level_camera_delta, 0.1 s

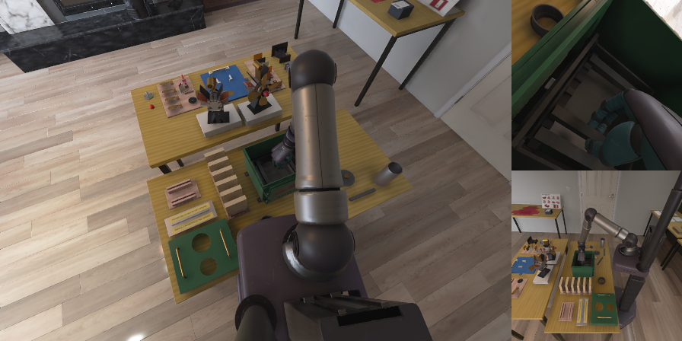R 136 869 493, 29 95 12, -87 32 -38, 11, tips 15 35 124, 23 61 125, 6 61 125, -10 42 56, -22 42 51. Base. Camera 981, 0 88 47, 100 0 0

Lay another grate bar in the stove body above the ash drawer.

R500498500500500500504t500497500i501503500m500503500r500500501l501499501 B500500500
